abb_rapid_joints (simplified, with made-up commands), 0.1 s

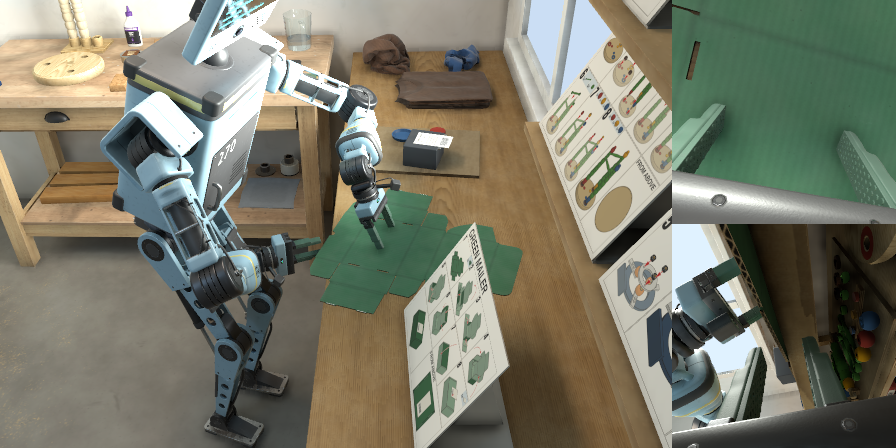R joints 61 28 -123 106 -74 -73 -153, 316 -4 798, 78 63 -1, 0 -1 -100, 32. L joints 80 27 -88 104 39 -80 80, 487 85 818, 39 0 -92, -1 -100 0, 96. Torso joints 462. Base. Camera 916 -1368 1938, -30 76 -58, 94 34 -4
T_ROB_R: MoveAbsJ [61.0,27.9,-123.3,106.4,-74.4,-73.3,-153.2], v10, fine, tool0;
T_ROB_R: g_MoveTo 32.2;
T_ROB_L: MoveAbsJ [80.2,27.3,-88.2,104.1,39.2,-80.5,80.1], v10, fine, tool0;
T_ROB_L: g_MoveTo 96.3;
Set_torso [461.9];
Set_base [0.0,0.0,0.0];

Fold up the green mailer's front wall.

T_ROB_R: MoveAbsJ [61.2,28.0,-123.2,106.7,-74.3,-73.2,-153.4], v20, fine, tool0;
T_ROB_L: MoveAbsJ [78.5,27.6,-88.5,106.9,38.5,-81.4,82.4], v200, fine, tool0;
T_ROB_L: g_MoveTo 96.0;
Set_base [-0.2,-0.1,0.0];
